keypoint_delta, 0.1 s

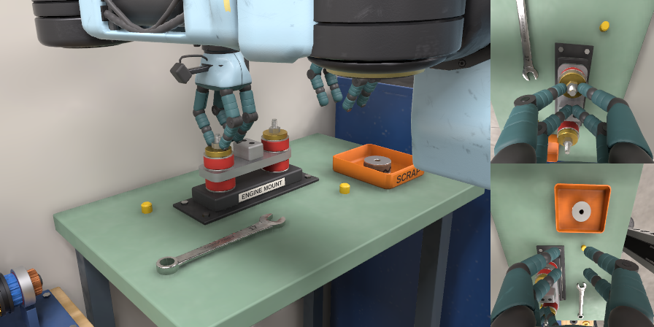R 156 197 831, 0 100 0, 65 0 -76, 33, tips 18 -25 130, 19 24 131, -19 25 131, -19 -25 131. L -38 236 763, 0 100 0, -69 0 73, 14, tips 19 15 130, 19 -15 130, -19 -6 130, -19 6 130. Base. Camera 346, -1 35 94, 100 4 0

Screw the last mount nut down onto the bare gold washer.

R500500500503500497497500503t500500500i500500500m500500500r500500500 L505501490520499496480499505t500495498i500508497m500506497r500494497 B500500500
